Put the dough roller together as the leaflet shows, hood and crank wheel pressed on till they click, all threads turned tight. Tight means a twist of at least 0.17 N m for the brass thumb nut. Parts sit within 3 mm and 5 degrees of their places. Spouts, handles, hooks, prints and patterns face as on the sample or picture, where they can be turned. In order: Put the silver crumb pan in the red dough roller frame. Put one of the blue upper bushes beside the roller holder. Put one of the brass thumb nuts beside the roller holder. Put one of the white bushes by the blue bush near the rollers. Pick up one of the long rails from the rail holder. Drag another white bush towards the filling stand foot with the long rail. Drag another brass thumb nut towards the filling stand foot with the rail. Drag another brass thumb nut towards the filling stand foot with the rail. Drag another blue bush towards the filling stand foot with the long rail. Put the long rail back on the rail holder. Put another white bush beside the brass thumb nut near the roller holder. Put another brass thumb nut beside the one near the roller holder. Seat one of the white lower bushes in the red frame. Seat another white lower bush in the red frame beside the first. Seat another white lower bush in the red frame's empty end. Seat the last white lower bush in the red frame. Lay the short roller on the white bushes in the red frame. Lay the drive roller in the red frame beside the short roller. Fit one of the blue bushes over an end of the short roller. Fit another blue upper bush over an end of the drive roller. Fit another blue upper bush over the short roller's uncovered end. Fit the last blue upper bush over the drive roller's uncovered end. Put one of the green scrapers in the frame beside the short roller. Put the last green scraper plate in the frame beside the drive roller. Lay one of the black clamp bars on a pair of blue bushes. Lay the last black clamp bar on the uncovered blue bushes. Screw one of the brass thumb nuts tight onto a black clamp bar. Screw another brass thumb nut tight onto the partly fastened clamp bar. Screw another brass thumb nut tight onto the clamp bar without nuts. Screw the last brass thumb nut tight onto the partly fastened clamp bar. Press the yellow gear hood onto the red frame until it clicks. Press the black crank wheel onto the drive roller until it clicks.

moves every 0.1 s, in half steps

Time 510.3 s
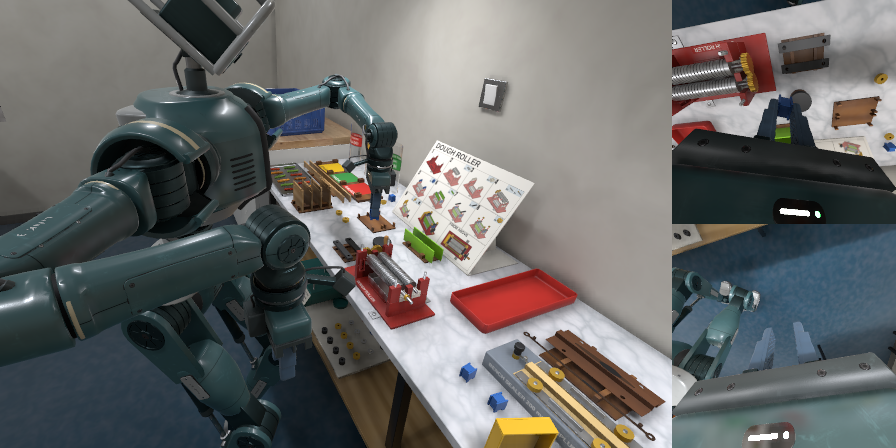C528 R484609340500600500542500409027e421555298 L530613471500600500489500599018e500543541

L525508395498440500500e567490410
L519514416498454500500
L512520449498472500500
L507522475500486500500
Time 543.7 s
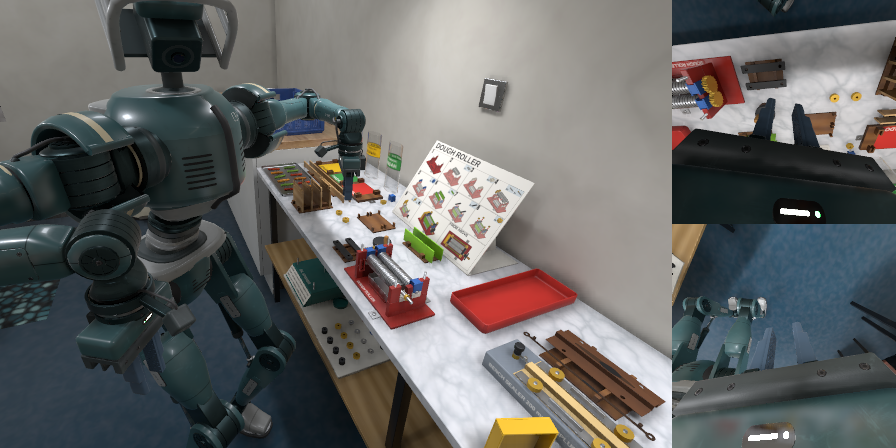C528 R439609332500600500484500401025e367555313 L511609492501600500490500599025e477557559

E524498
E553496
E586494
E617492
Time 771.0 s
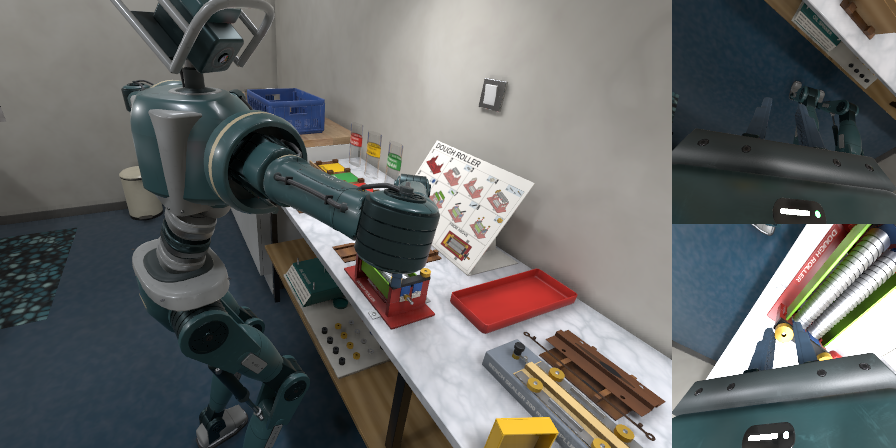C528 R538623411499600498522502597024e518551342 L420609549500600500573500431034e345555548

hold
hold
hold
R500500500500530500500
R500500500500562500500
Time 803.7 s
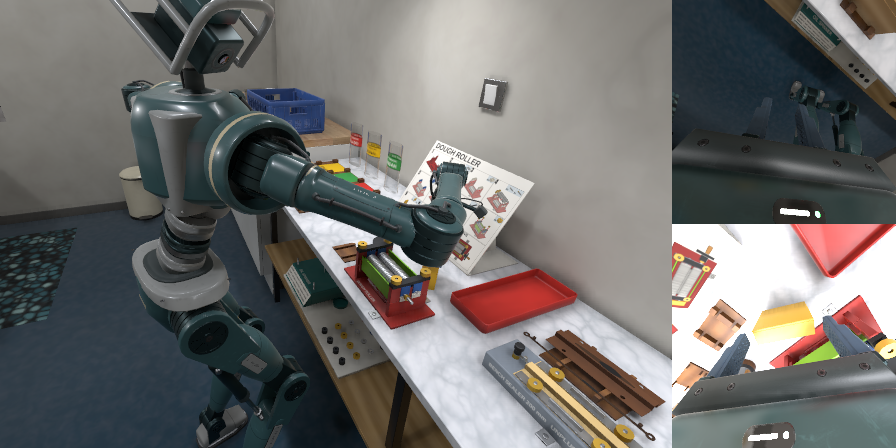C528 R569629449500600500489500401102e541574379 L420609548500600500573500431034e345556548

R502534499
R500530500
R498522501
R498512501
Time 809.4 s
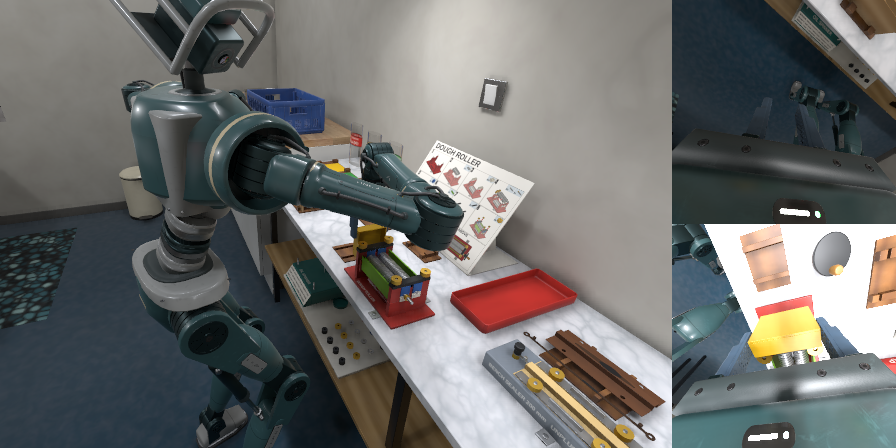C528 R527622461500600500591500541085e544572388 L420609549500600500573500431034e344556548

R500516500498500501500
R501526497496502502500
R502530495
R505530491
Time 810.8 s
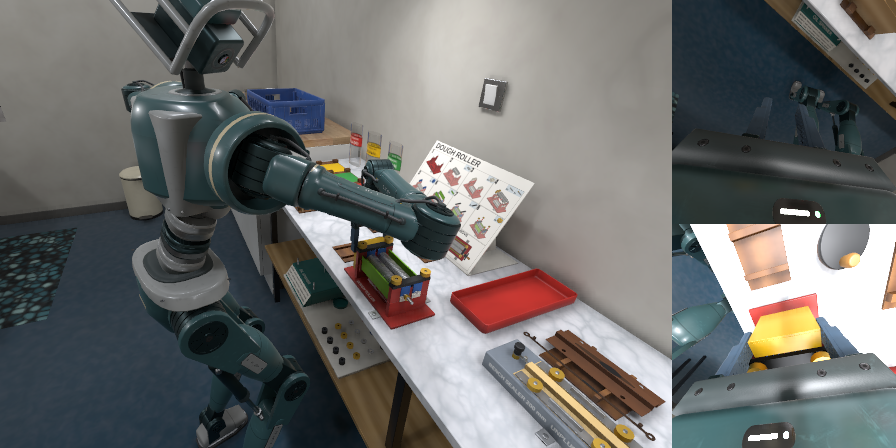C528 R528632459499600498591502541085e542575386 L420609549500600500573500431034e345556548

hold
R498502501
R500504500
R500510500
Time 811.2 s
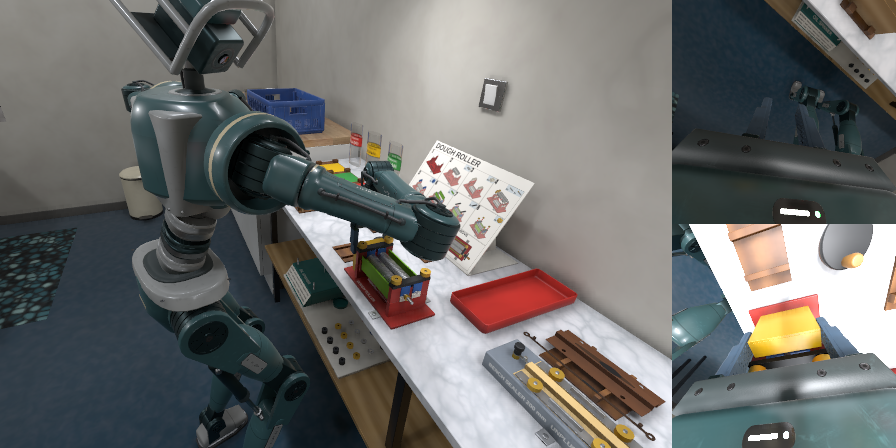C528 R528633459499600498591502541085e542576386 L420609549500600500573500431034e344556548

R502516499
R502522499
R502528499
R502530499
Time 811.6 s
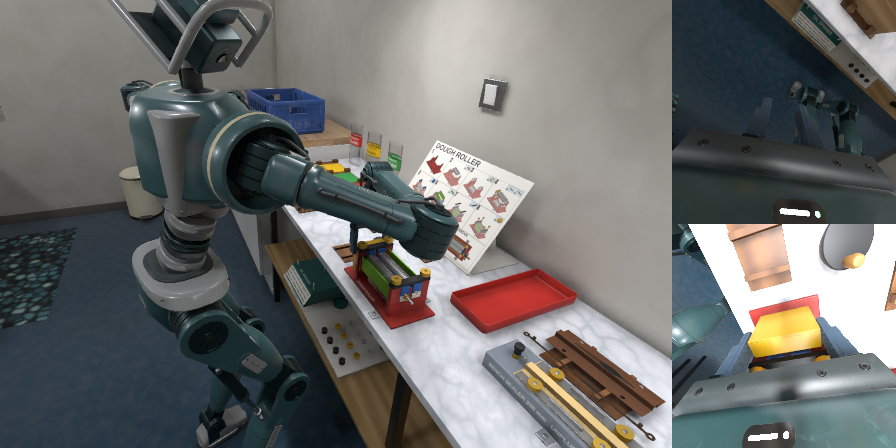C528 R527633459499600498591501541085e542576387 L419609548500600500572500431034e344555548

hold
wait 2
R502522499
R502514499
R502504499
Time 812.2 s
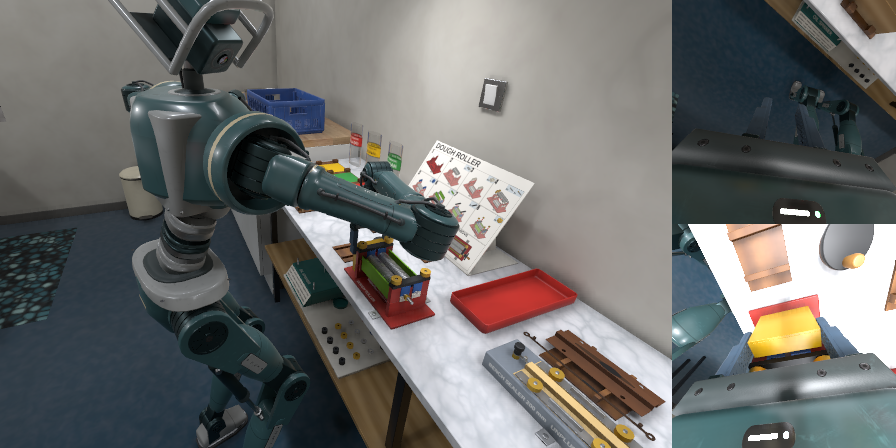C528 R527633459499600498591501541085e542576387 L419609548500600500573500431034e344556548

R500496500
R500494500
hold
hold
R500494500501500502513
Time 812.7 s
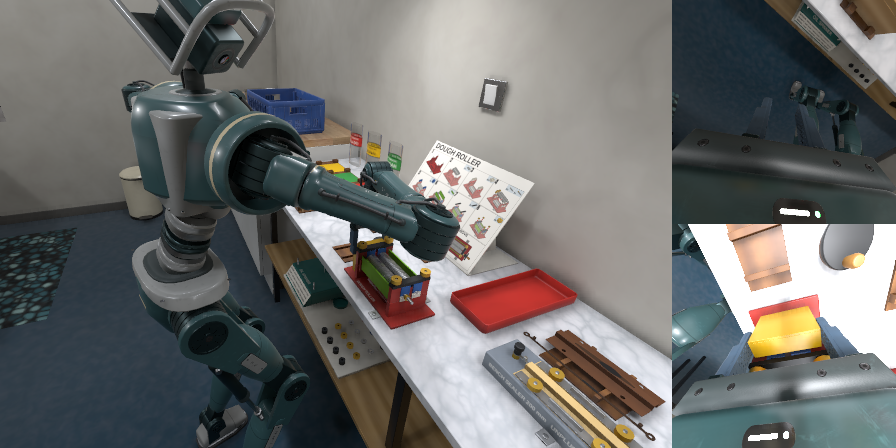C528 R527633459499600498591501541085e542576386 L420609549500600500573500431034e344556548

hold
hold
R500502500
R500500500
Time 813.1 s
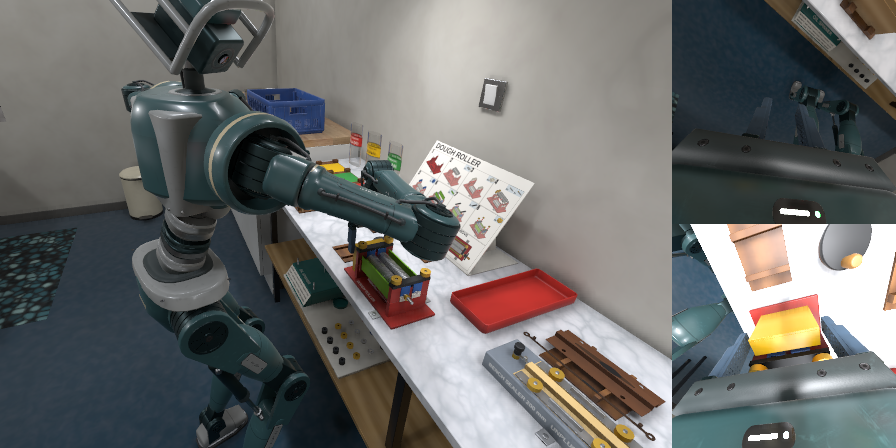C528 R528632459499600499591502541098e542576386 L420609549500600500573500431034e345556548

R500490500
R500474500
R500452500
R500438500
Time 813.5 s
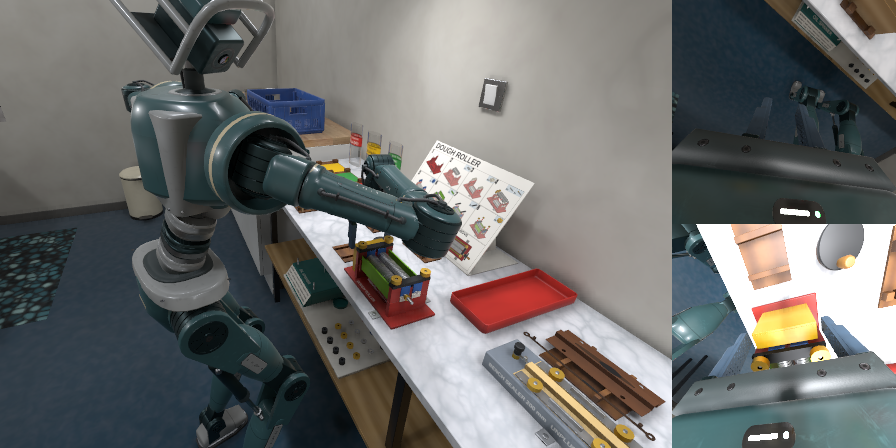C528 R528627459499600499591502541098e543574386 L420609549500600500572500431034e345556548

R500446500
R499462503497500499478
R507474519492500497500
R511482537487500495500
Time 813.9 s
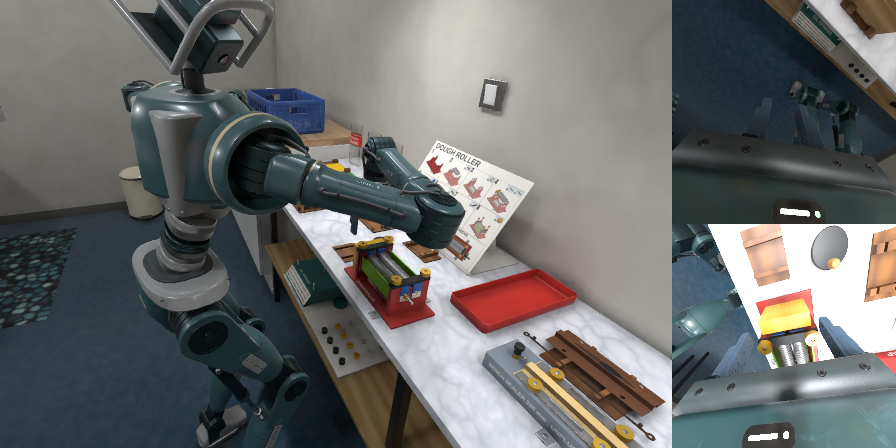C528 R528618461500600496591502541087e544571390 L420609548500600500572500431034e345556548

R514490544486498493500e510484573
R513496542488498493500e507476567
R515498546485500492500e504466575
R517500556482500491500e500460589
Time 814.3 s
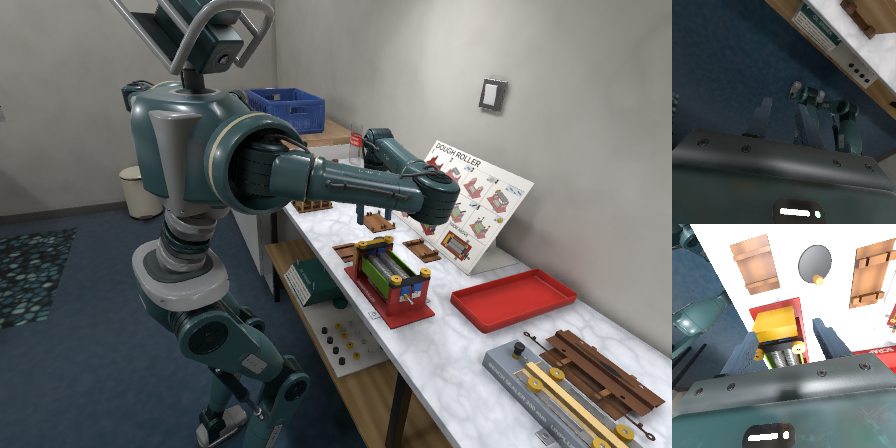C528 R531616470505599486591502541076e546566405 L420609548500600500573500431034e345556548

R520500566479500488500e492450601
R522500569479500488500e483446605
R520498557482500491500e480456589
R516500543485500492500e478474566
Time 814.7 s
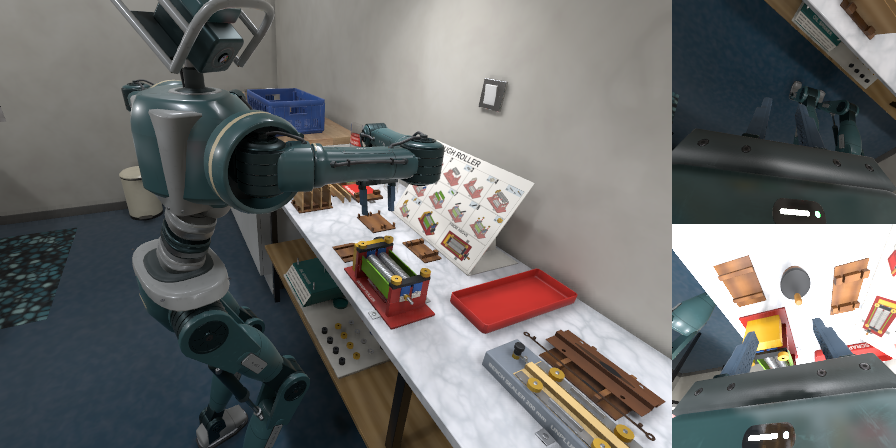C528 R535616483512595471591501541076e543556426 L420609549500600500573500431034e345555548

R515510542487498491500e473484570
R515522546485498492500e466490573
R511532537490500493500
R507538519
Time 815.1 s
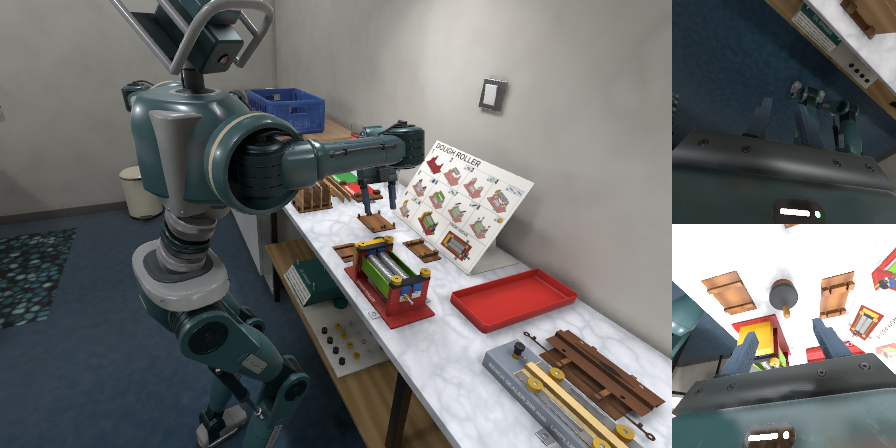C528 R538620492517591462591500541076e537554440 L420609549500600500573500431034e345556548

R504546503500500500500
R503552496
R502546495
R504532494
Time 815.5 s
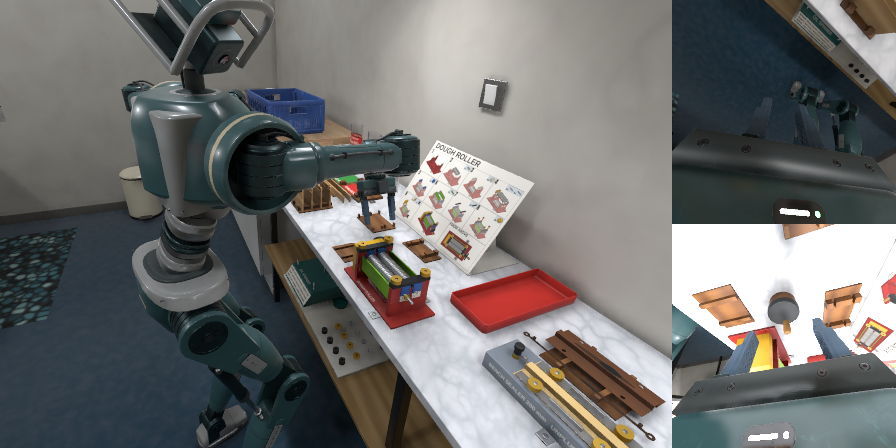C528 R539629492517591461591500541076e536560441 L420609549500600500572500431034e345556548

R502518495
hold
hold
hold
hold
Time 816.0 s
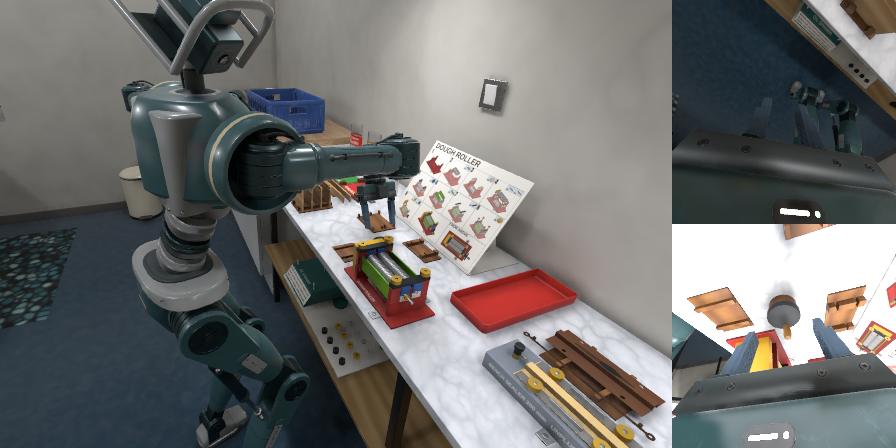C528 R539632491517591462591500541076e536561440 L420609549500600500573500431034e344556548

R503510496
R504520494
R506532489
R507538486499498498500
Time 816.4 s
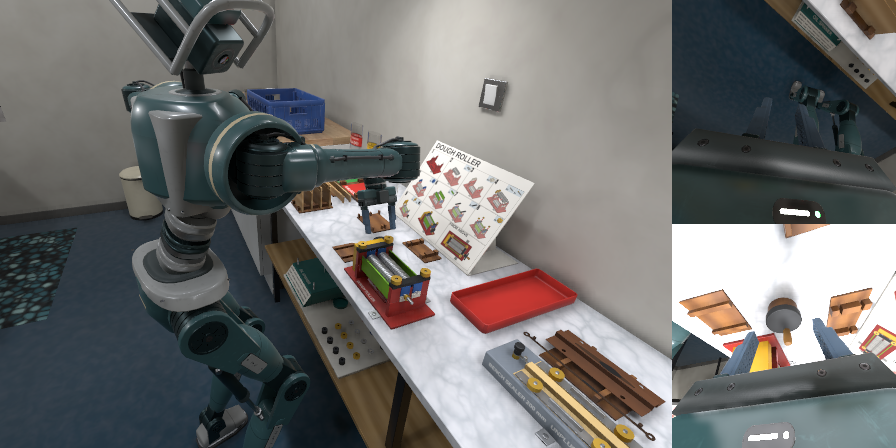C528 R540637490517591462591500541076e536563440 L420609549500600500573500431034e344556548

R507538486
R507534486
R506528489
R505522491
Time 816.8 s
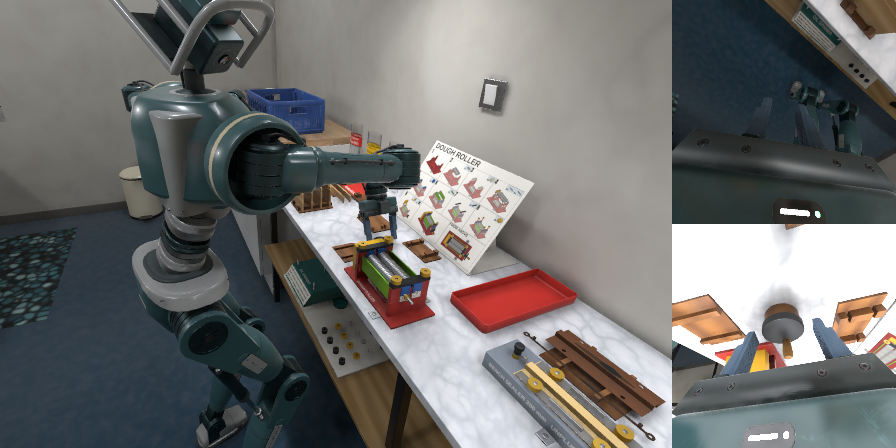C528 R541643487518590461591500542076e537566438 L420609548500600500573500431034e344556548

R502514495
hold
hold
R500498500500500500460
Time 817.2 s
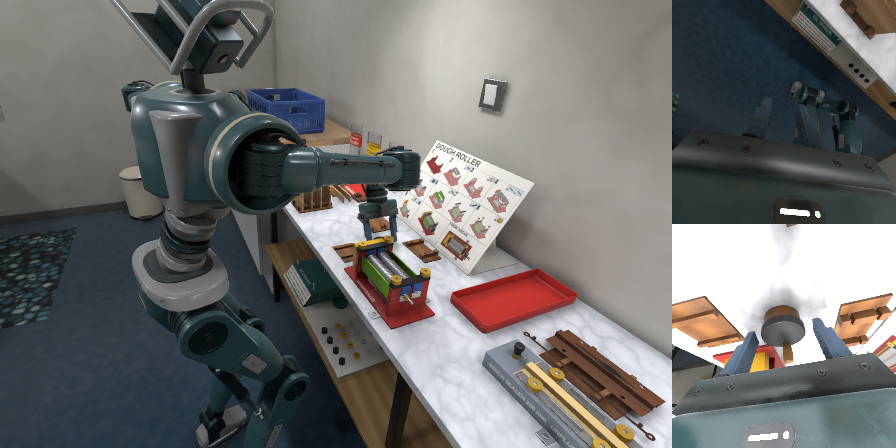C528 R541645486518590461591500542076e537567438 L420609549500600500573500431034e345556548

R500498500500500500460
R500500500500500500460
R500500500500500500460
R500500500500500500490
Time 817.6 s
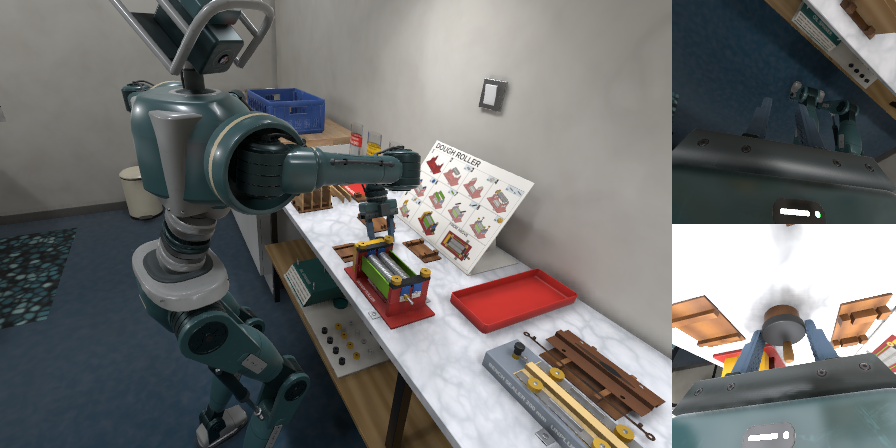C528 R541644486518590461591500542056e537567438 L420609549500600500572500431034e345556548

R500500500500500500490
R500500500500500500490
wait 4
R500488500
R500472500
R500456500
R500442500
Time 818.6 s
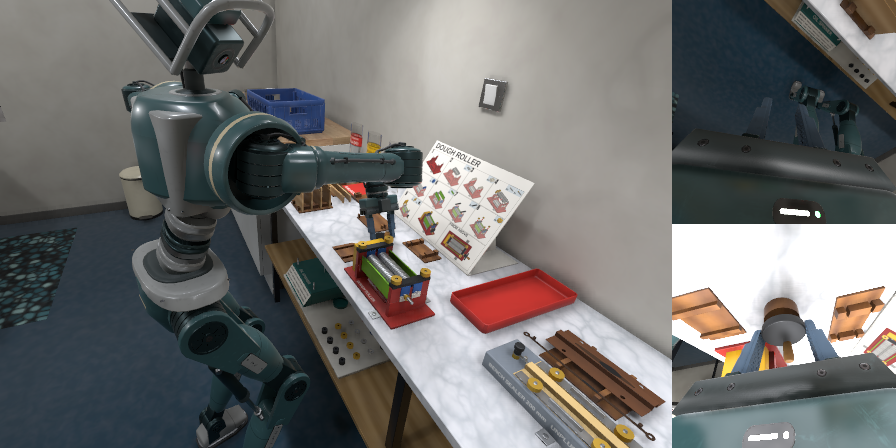C528 R541639486518590461591500542056e538564437 L420609549500600500573500431034e345556548

R501418502
R499400498501500502500
R500392487506500504500
R503396470511500506500
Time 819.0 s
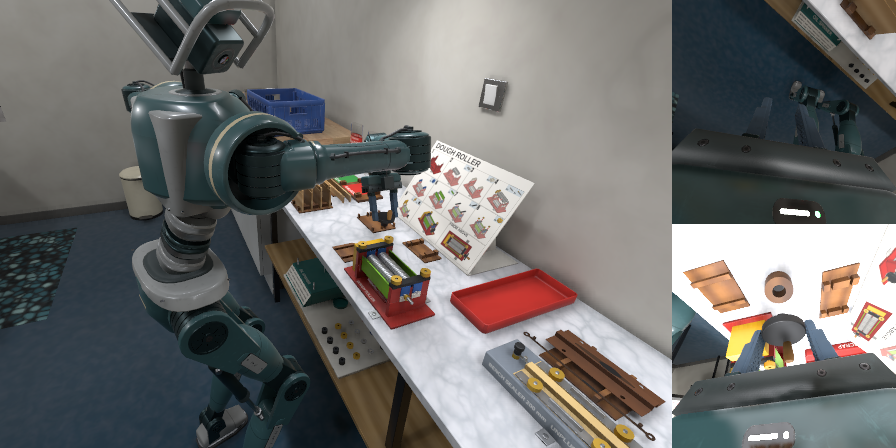C528 R541620486517592464591500542056e540554432 L420609549500600500573500431034e345556548

R509422443524500513500
R510452418537500518500e534478342
R511478397546502523500e521490305
R510494389551502525500
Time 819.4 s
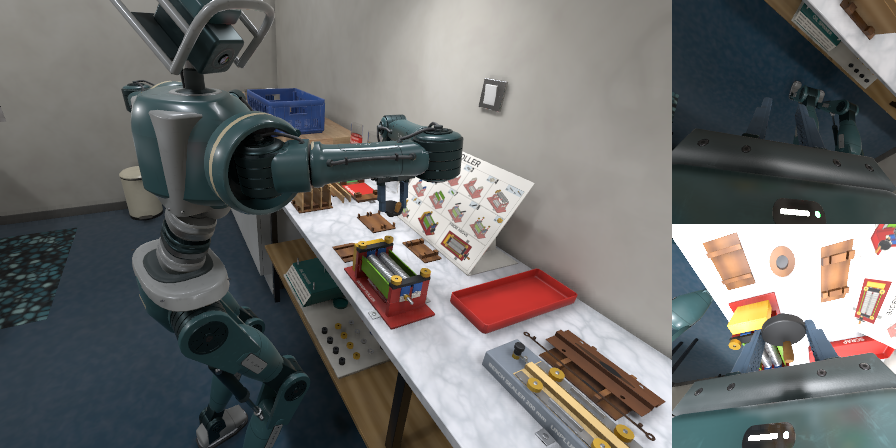C528 R543608470507599487591499542056e546548402 L420609549500600500572500431034e344556548

R511500387552500526500
R513500386551500525500
R515496382554500525500
R517494377556502525500
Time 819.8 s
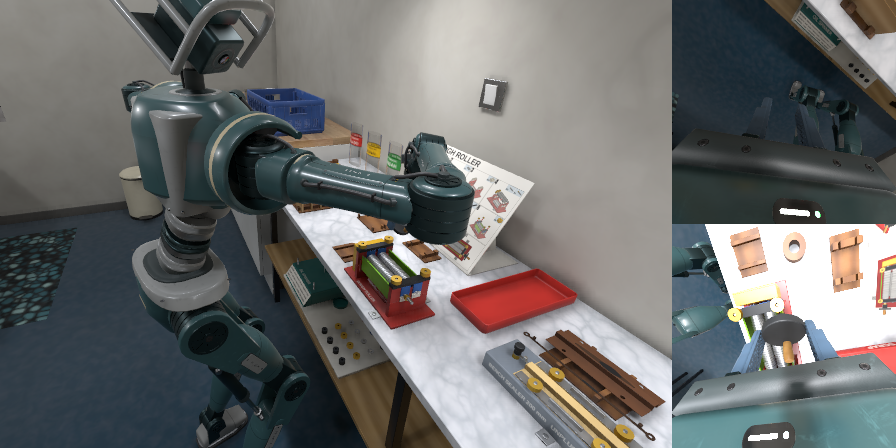C528 R545608446488596526591500542056e534555359 L420609548500600500573500431034e344556548

R518492374557502526500
R519492372557500526500
R521492371558500524500e400506428 Le500498500
R519492372558500524500e424512456
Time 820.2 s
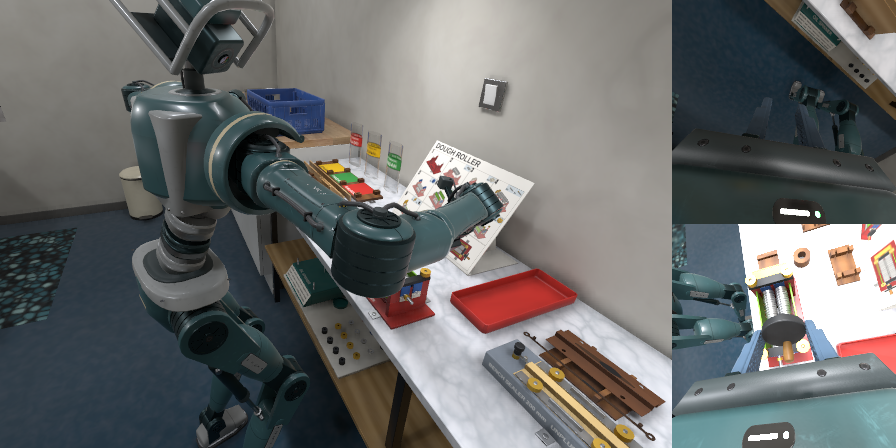C528 R549606419472573562591500541056e509556335 L420609549500600500573500431034e344555548

R517506386552500522500
R514528403542498520500
R509558434528498513500
R505582464517498508500
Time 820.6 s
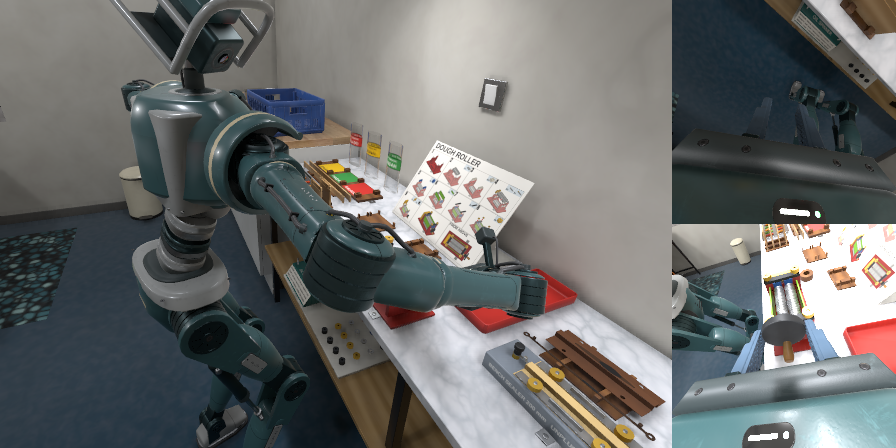C528 R552612398463546581591500541056e506558333 L420609548500600500573500431034e344555548

R502596486
R502596495
R500578500
R500556500
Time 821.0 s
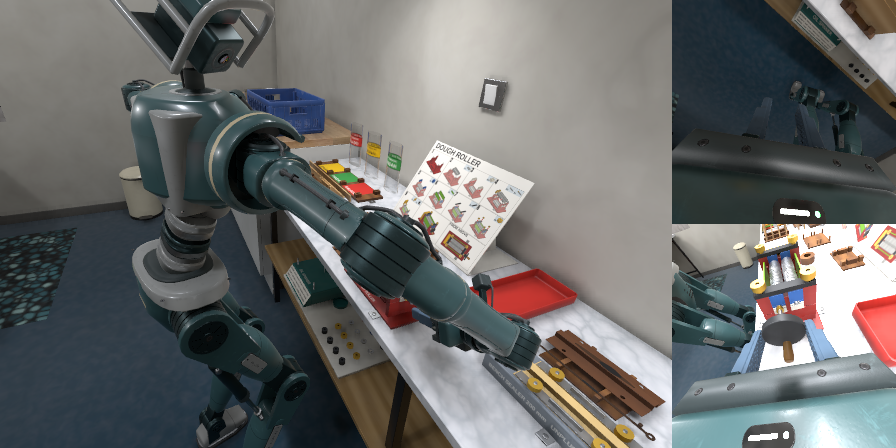C528 R552630396462542582591500542056e517558340 L420609549500600500573500431034e344555548

R500530500
hold
R498502501
hold
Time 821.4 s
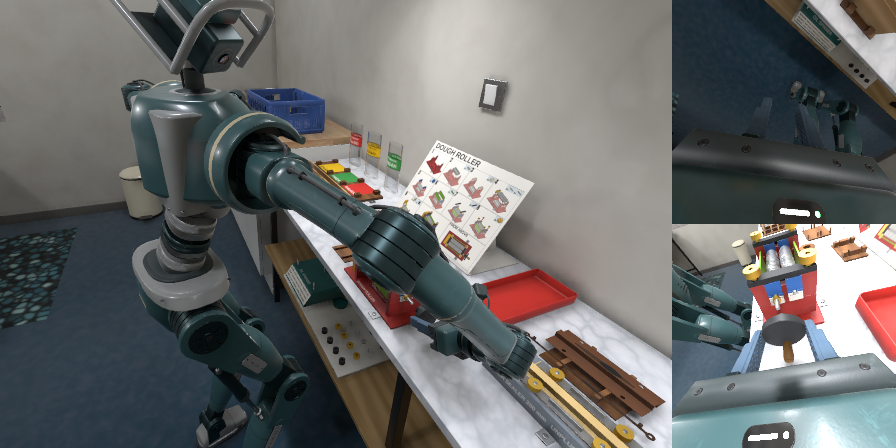C528 R552634396462543582591500542056e519559343 L420609549500600500573500431034e344555548

hold
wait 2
R493498508501500502500
R485498516504498503500
R485500520
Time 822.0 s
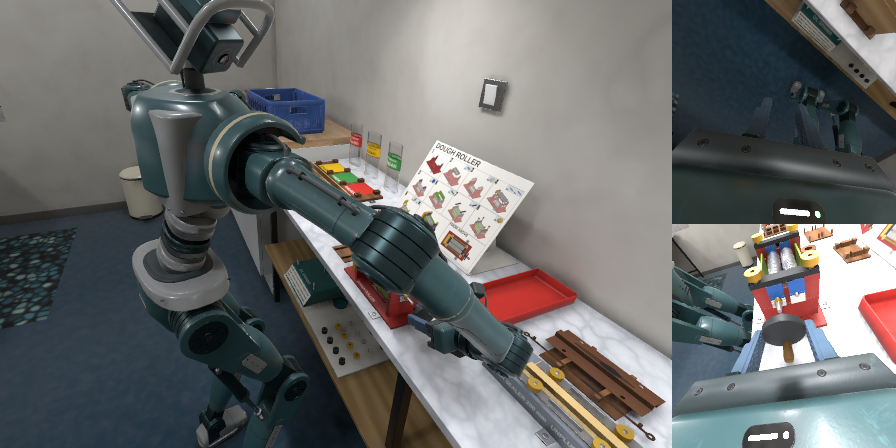C528 R550634398461541582591500542056e519559342 L420609548500600500572500431034e345555548

R488500521
R491500518
R493498514
hold
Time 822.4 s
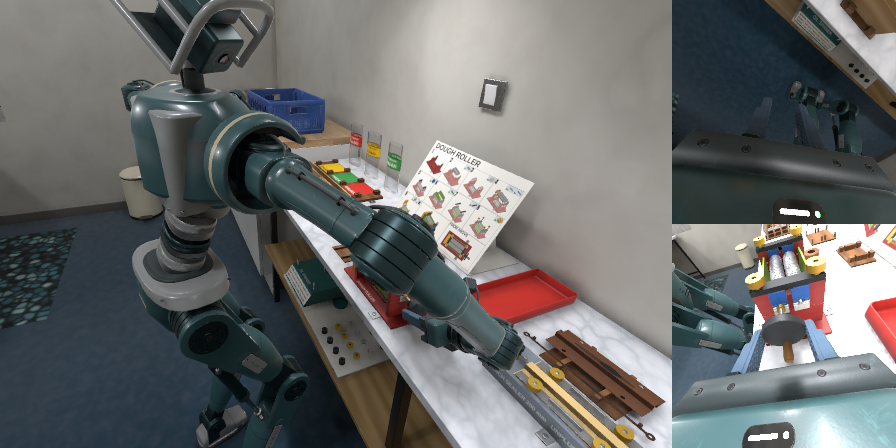C528 R548634402461541582590500543056e518559342 L420609548500600500572500431034e345555548

R499500503
hold
hold
R495500509
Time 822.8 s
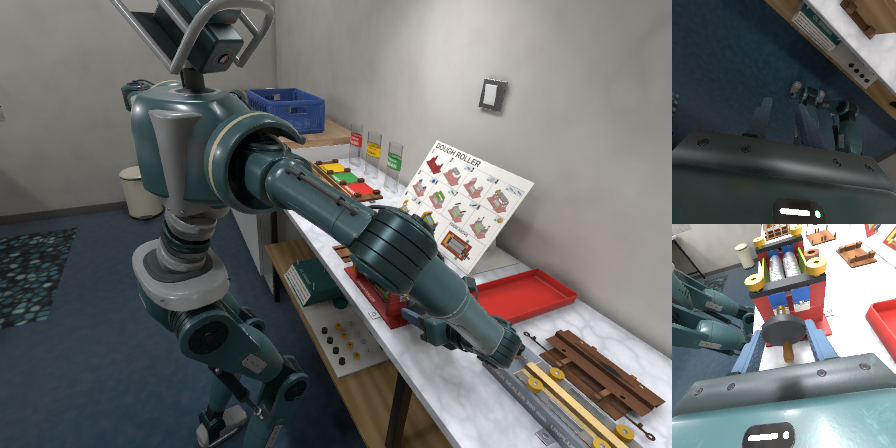C528 R548634402461541582590500543056e518559342 L420609549500600500572500431034e344555548

R492500517
R491500522
R488502521
R488504521
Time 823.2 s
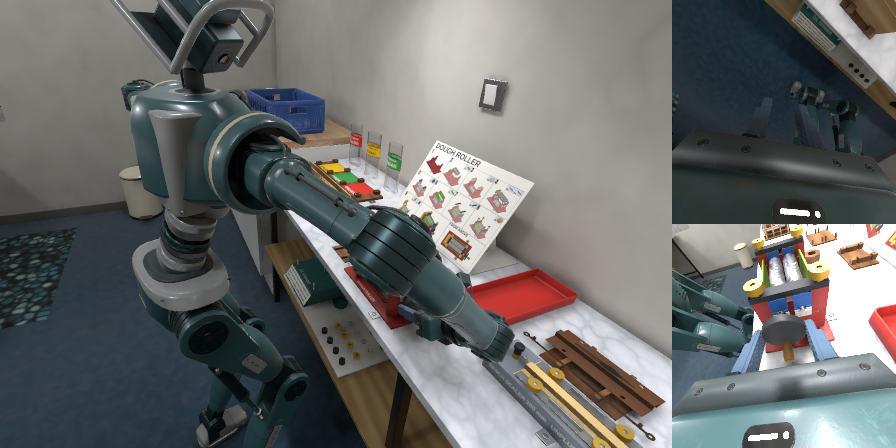C528 R547634405462541583591500542056e518558341 L420609548500600500572500431034e345555548

R486504526501498502500
R486504527
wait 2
R492504515
R494502507
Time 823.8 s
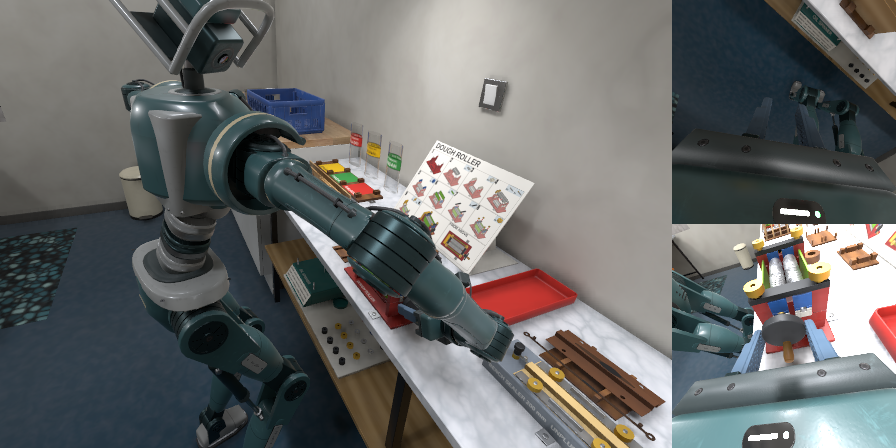C528 R547634405461541583591500542056e518558341 L420609548500600500572500431034e345555548

R499500498
R503498492
R503498492
hold
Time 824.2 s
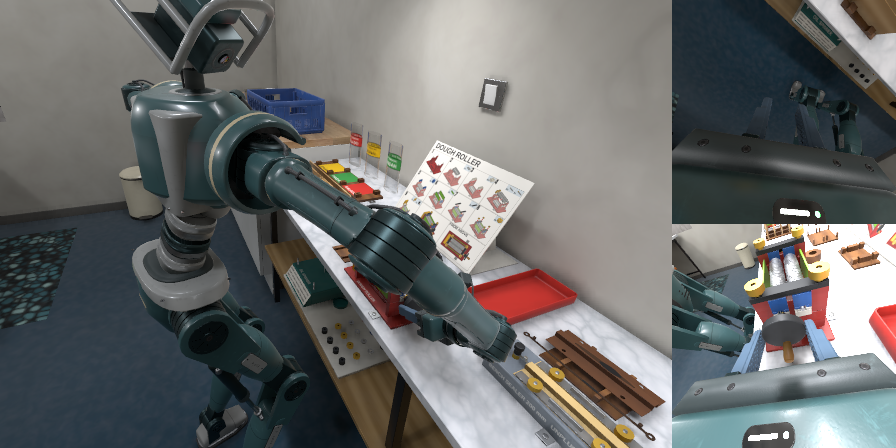C528 R547634404460541582590501543056e518558342 L419609549500600500573500431034e344555548

hold
hold
R499498503
R498498505
hold
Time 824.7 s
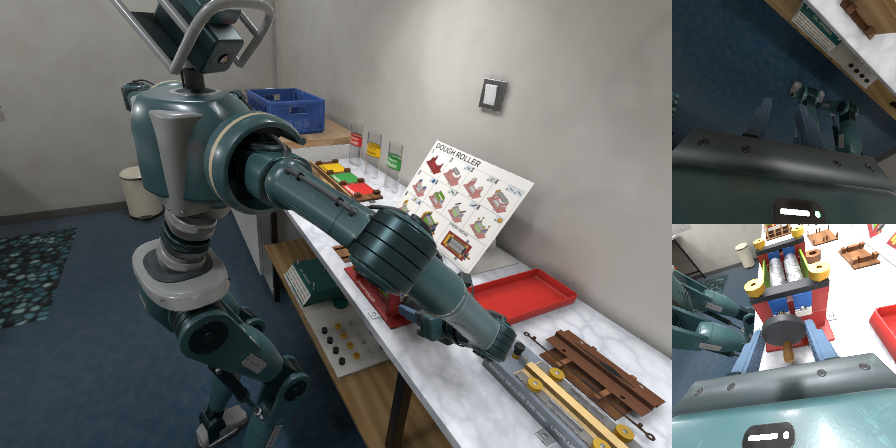C528 R547634405460541582590501543056e518558342 L420609548500600500573500431034e344555548

hold
hold
R498498501500500500514
hold
hold
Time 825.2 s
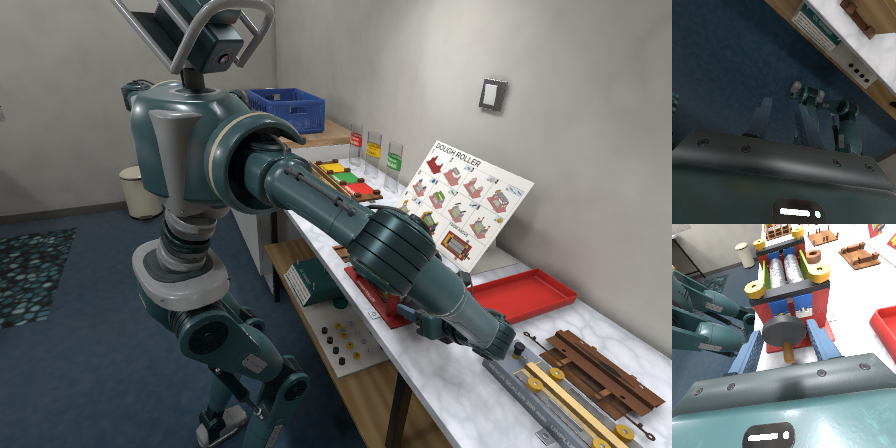C528 R547634405461542582590501543066e518558341 L420609549500600500573500431034e344555548

hold
R501500497
R506496489
R511490477
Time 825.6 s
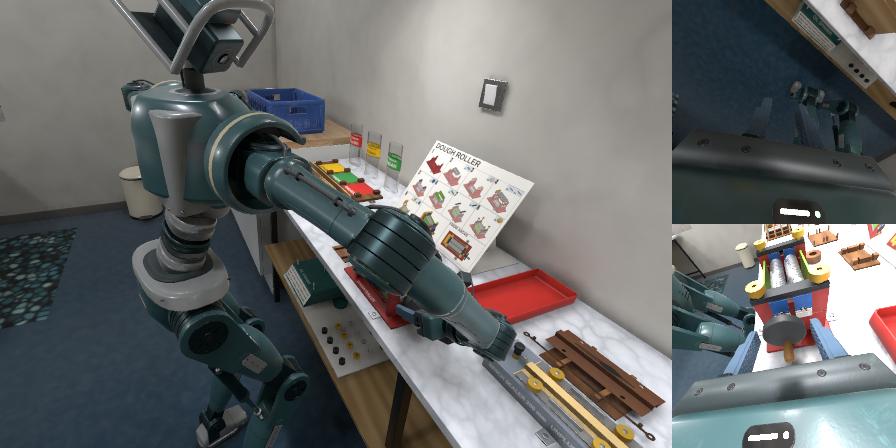C528 R547633404460541582590501543070e518558341 L420609549500600500573500431034e344555548

R520478458
R528464443
R529442440
R525424446
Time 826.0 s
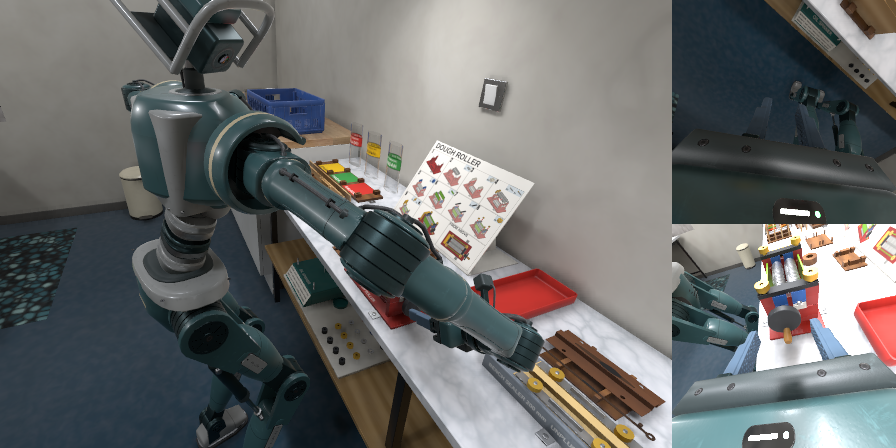C528 R552626393461542582590501543070e515558339 L420609548500600500572500431034e344555548

R520414458
R516416468
R510436480
R506460489503500501500
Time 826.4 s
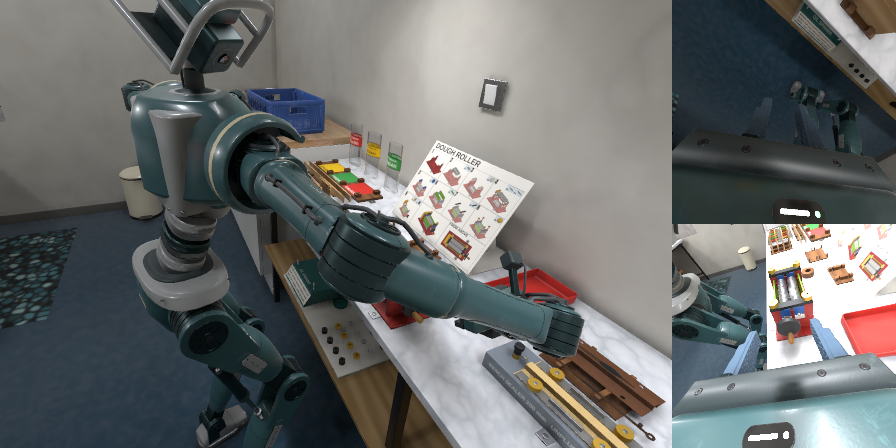C528 R556609386461542582590501543070e509556335 L420609549500600500573500431034e344555548

R502482495
hold
R500500500
hold
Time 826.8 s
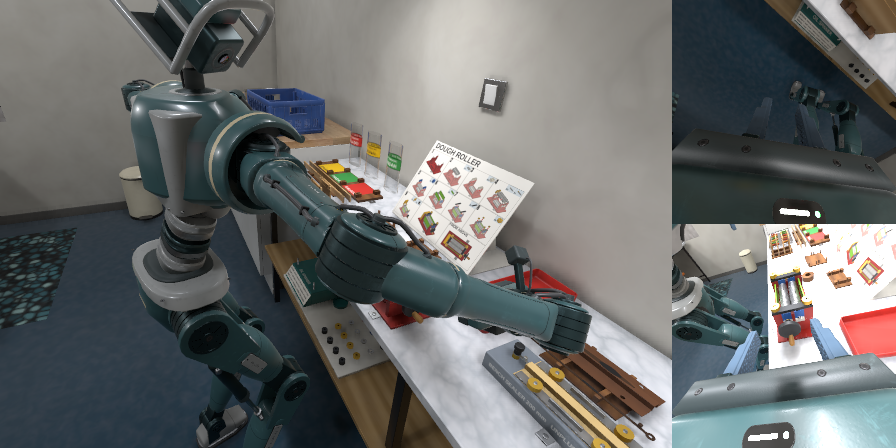C528 R556607385461541582590501543070e508556335 L420609549500600500573500431034e344555548

hold
hold
hold
hold
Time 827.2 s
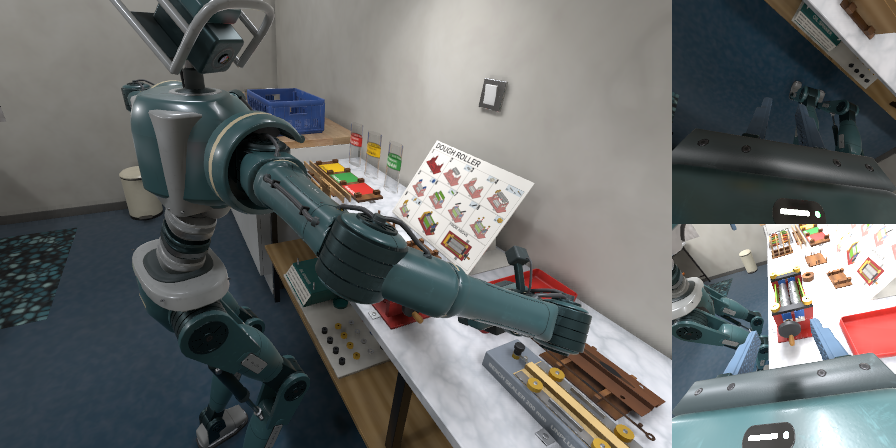C528 R556607385461541582590501543070e508556335 L420609549500600500573500431034e344555548

hold
hold
hold
hold
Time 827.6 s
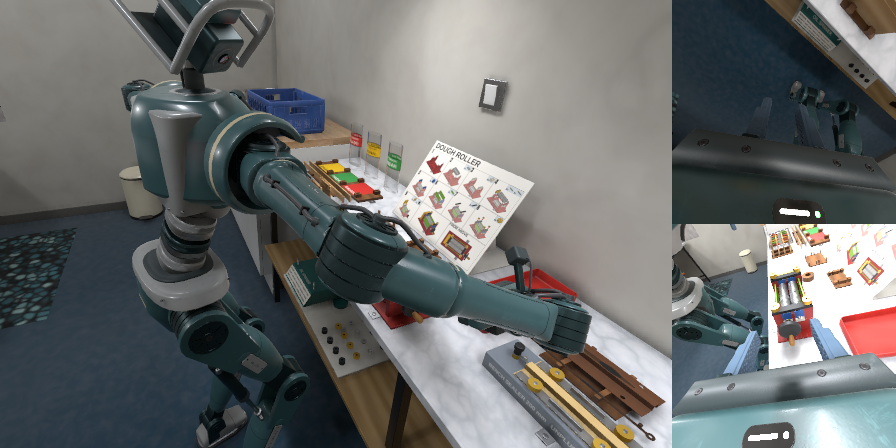C528 R556607385461541582590501543070e508556335 L420609549500600500573500431034e344555548

done
